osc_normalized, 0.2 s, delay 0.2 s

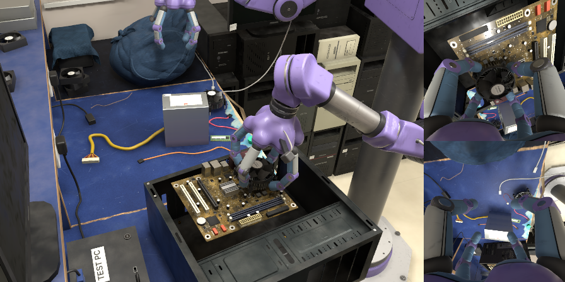R 731 -225 1014, 11 18 -98, -71 70 5, 104, tips 0 -62 179, 62 0 178, 0 62 178, -62 0 179. L 605 390 962, 24 -2 -97, 73 66 17, 78, tips 0 50 177, 50 -1 178, -1 -48 178, -50 0 178. Camera 845 1130 1681, -14 -76 -63, -98 17 0

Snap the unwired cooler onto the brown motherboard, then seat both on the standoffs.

[0.000, 0.001, 0.000, 0.000, 0.000, 0.000, -0.07, 0.000, 0.000, 0.000, 0.000, 0.000, 0.000, 0.000, 0.000, 0.000, 0.000, 0.000, 0.000, -0.014, -0.024, -0.233, -0.001, 0.029, 0.000, 0.35, 0.000, 0.000, 0.000, 0.000, 0.000, 0.000, 0.000, 0.000, 0.000, 0.000, 0.000, 0.000]
